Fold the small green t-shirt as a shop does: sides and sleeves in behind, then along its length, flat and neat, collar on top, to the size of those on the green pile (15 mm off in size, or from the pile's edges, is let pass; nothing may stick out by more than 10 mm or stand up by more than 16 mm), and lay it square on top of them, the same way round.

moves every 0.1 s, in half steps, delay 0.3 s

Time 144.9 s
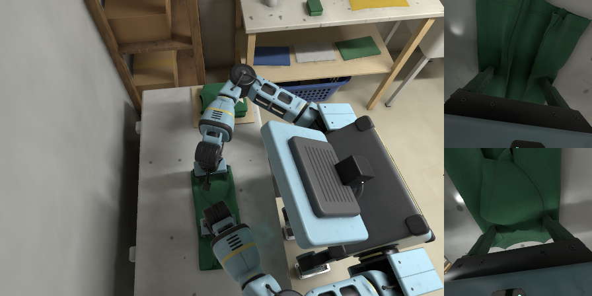C561 R482767364500600500401500485098e510709437 L490767314500600500401500485098e532699251

R480502479500480500500e489494475 L515502489500480498500
R479504477500478500500 L517504489498478500500e508488490
R479502475500478500500 L519504488498476500500e510482492
R479502475500476498500 L519502490500476498500
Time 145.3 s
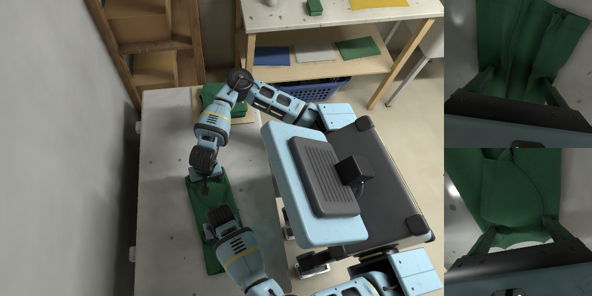C561 R477767360500600500404500470098e508709433 L493767312500600500404500471098e533698248

R479502473500476498500 L519502490500476498500
R480502469498476500500 L519504490500476498500
R481504467498474500500 L520504492500474498500
R482504469500474500500 L522502493500476498500
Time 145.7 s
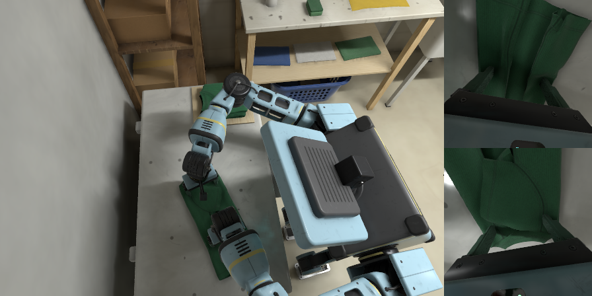C561 R473767355500600500411500454098e505709426 L497767310500600500411500454098e535695246

R490502479500484500500 L515502495500484500500
hold
hold
hold
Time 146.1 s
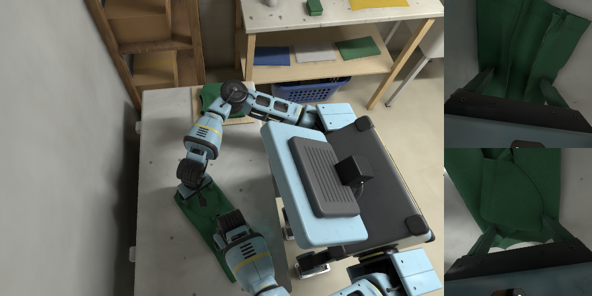C561 R469767349500600500421500439098e502710419 L501767308500600500420500440098e537693243

hold
R493502484500488500500 L511504496500488498500
R488502471500478500500 L519504496500476498500
R488502462502474500500 L524502495500474498500e509484498
R490502461500472500500 L526502495500472498500
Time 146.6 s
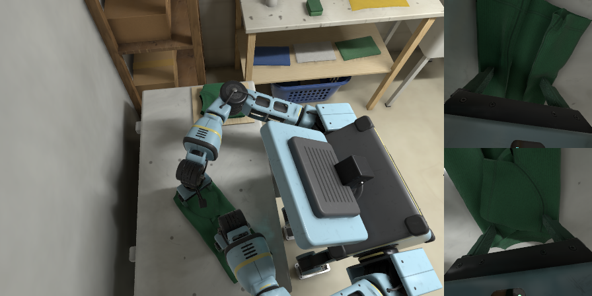C561 R469767348500600500421500438098e502710419 L501767308499600500421499439098e538693243

R492502461500472500500 L525504497500472500500
R492504461500472500500 L525504499500472498500
R495502460500472500500 L524502501500472498500e503500495
R498502461500474500500 L522502503500472498500e499508494
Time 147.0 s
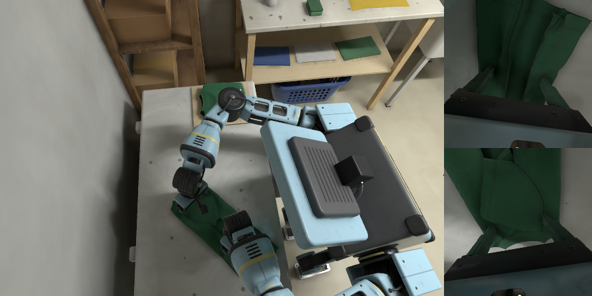C561 R467767340500600500436500423098e500711409 L506767307499600500436500423098e540689241

R500502461500474500500 L524504503500472498500e499506494
R500502463500474500500 L523502505500474500500
R504504464500474498500 L523502505500474500500
R506502464500474498500 L521504507500474498500e498506498
